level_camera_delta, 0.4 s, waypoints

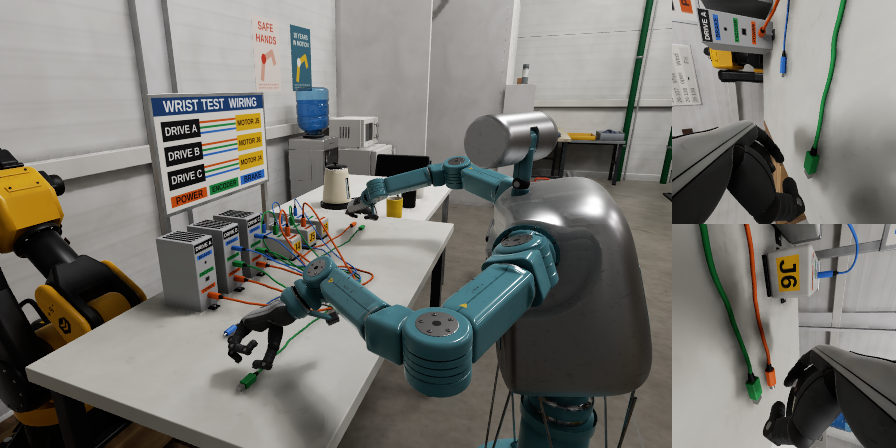R 95 485 1624, 28 71 64, -91 0 41, 15, tips 17 26 107, 17 68 108, 6 44 74. L -178 487 674, -34 70 -62, 88 0 -48, 15, tips 17 -26 106, 17 -68 108, 6 -43 74. Base. Camera 530, 0 30 95, 100 2 0

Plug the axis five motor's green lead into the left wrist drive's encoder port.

R519510541500500500501t500500500i500501500m500500499 L499540501500500500501t500500500i500500500m500500500 B500500500
